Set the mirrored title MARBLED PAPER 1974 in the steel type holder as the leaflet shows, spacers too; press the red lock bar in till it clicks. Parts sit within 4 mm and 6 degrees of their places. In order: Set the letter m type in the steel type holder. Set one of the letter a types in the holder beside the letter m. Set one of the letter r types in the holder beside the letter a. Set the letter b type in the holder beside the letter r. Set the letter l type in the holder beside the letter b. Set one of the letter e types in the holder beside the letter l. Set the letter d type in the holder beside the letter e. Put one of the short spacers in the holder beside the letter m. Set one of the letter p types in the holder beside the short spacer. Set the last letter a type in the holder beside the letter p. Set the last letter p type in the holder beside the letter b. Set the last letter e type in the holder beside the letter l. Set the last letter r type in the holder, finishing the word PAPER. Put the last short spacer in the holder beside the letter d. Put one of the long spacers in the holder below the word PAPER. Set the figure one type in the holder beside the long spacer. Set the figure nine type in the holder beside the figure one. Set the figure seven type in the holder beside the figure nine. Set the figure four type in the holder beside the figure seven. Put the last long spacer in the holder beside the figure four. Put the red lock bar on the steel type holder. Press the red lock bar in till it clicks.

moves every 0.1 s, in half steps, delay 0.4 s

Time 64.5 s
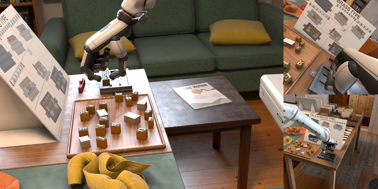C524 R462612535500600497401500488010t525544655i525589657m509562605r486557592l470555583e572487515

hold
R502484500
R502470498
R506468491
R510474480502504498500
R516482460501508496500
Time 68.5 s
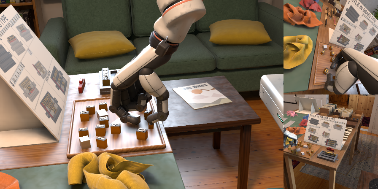C524 R493610454516599494408517535010t525544655i525589657m509562605r486557594l469555585e590479488

R492516481
R496518493
R500516500
R500510502
hold
R502500502
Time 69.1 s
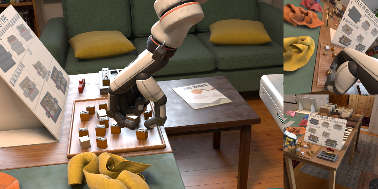C524 R491612451516599494408517535010t525544655i525589657m509562605r486557594l469555585e587480486

hold
Rt500505500i501494500
R500498502
Ri501494499
Rt500500499i500498498
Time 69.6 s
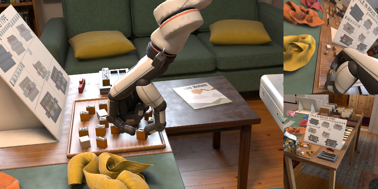C524 R491614451516599494408517535010t525544655i525589657m509562605r486557594l469555585e585481485

Rt500503497i500496497m500500497r500500497l501501497
Rt501506496i501493496m500500495r500500496l501501496
R502490502t501507497r500500496
R502472502t500507498i501492497m500500495r500500496l501501496
R499458506m500500496r500500496
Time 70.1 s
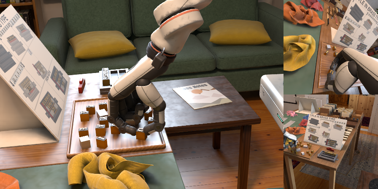C524 R491614451516599494408517535006t524546655i525586657m509562605r486557594l469555585e585481485

R495454517500498498500m500500496r500500496l501501497
R487460535499494494500t501508497m500500496r500501496l500501497
R478472555496490493500m500500496r500501496l500501497
R472484573496486491500m500500496r500501496l500501497
R467492588496484491500m500501496r499501496l500501497
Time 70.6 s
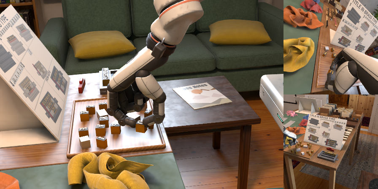C524 R491608451515599494408517535005t524547655i525585657m509562597r486557587l470557578e588480487

R464496597496484491500
R463498599496484491500
R462498597498482492500m500501499r500502499l500501499
R465498599499482494500
R465498599499482494500
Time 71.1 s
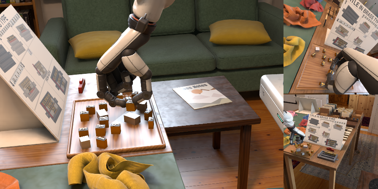C524 R484603470524597493406525524006t525547655i525585657m509563591r486558581l469559574e588479492

R465498599501482496500r499502499
R464500597502482498500
R464500595502482498500
R467502590502484498500
R473506581500486500500
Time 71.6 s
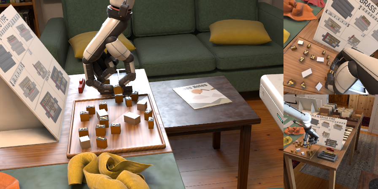C524 R474603497533594495406533507006t525547655i525585657m509564589r486560580l469560572e578483499

R478508564500488500500
R485508548502492500500
R490508533502494502500
R495504517
R498500509
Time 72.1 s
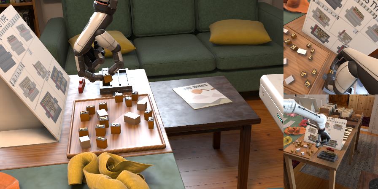C524 R465604521536593500407536493006t525547655i525585657m509564589r485561580l469560572e566489508

hold
hold
hold
hold
hold
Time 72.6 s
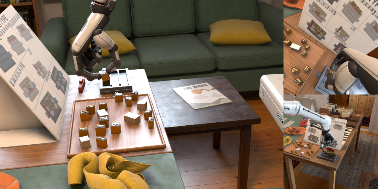C524 R463606528535593502407535489006t525547655i525585657m509564589r485561580l469560572e562492512

R502498498
hold
R502496500500498500500
R502496500
R502498500
R502500500
R503508504498496500500
R505516505498492500500
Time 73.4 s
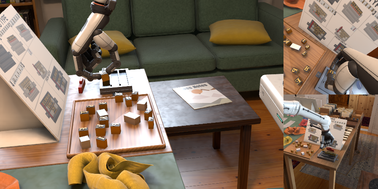C524 R463606528535594503407535489006t525547655i525585657m509564589r485561580l469560572e562492511

R503518505
R502516502
R502510502500498508500
R504504501498498519500
R506498501495500525500
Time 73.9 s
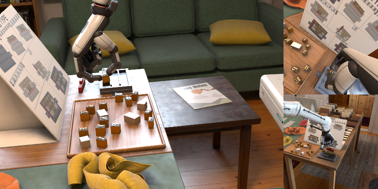C524 R463609528535594503408535485006t525547655i525585657m509564589r485561580l469560572e561493512

R507500503495500527500
R507502505496500523500
R505504507499502515500
R502506510500502502500
R500506510501500494500t500506498i501494497
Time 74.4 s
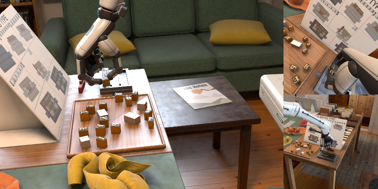C524 R463611528524597502404524484006t525547655i525585657m509564589r485561580l469560572e565490512

R499504506501500494500t500502499i500498499
Rt500499500i500501500
Rt500498500
Rt500497500i500502500
Rt500497500i500503500
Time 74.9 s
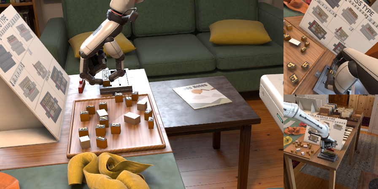C524 R463613530516599501403516484006t525547655i525585657m509564589r485561580l469560572e568489513

Rt500499500
Rm500499505r500498503l501498503
Ri500501499m500499508r501496505l500498504
Rm499499508r500497509l501497508
Rm499500509r500500506l500499504
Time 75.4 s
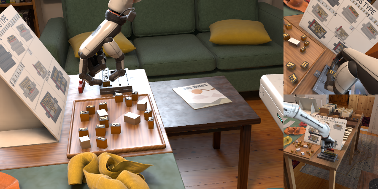C524 R463613531517599501403517484010t525544655i525587657m509564589r485561580l469560572e567489513

Rm500499508r500500504
Rm500499505r500500503l500500502
R502494500i500499500m500500503r500500503
R502480489498506502500r500500503
R501466475498512502500r500500503l501500502
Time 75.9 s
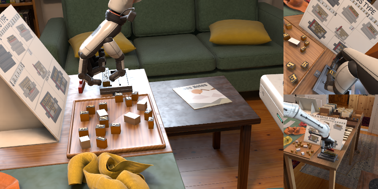C524 R463613531517599501403517484011t525544655i525590656m509562599r486558588l469557579e567489513

R503466453501522504500m500500501l501500502
R504476436501530506500r500499502
R503486434502530508500l501499501
R503494444503524505500l501499501
R504498448501524504500
